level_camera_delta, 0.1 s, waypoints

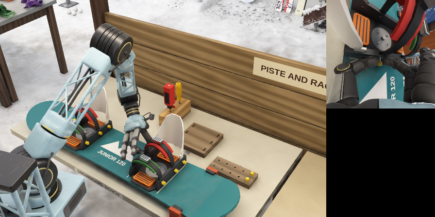R -150 1150 1287, 26 63 -73, -56 -52 -65, 8, tips 0 -17 158, 30 109 169, 0 14 161, -30 109 169. Base. Camera 1239, -4 58 81, 100 6 0

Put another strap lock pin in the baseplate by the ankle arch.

R501500499500500500503t500498500i500500500m500502500r500501499 B500500500
